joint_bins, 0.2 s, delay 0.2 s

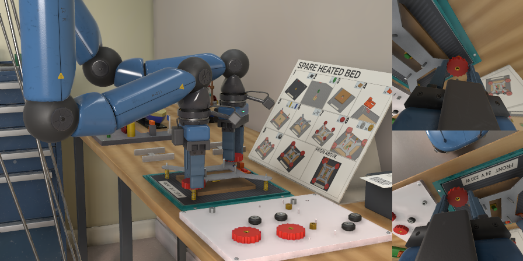R joints -15 -9 115 0 -106 -155, 366 -140 42, 0 1 -100, 17 98 1, 49. L joints -21 23 74 0 -97 155, 543 34 42, 0 0 -100, 72 69 0, 50. Torso joints 727. Base. Camera -97 -1289 405, 37 91 -20, 93 -38 0

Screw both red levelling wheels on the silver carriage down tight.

128 128 128 128 129 208 107 128 128 128 128 128 48 108 128 128 128 128
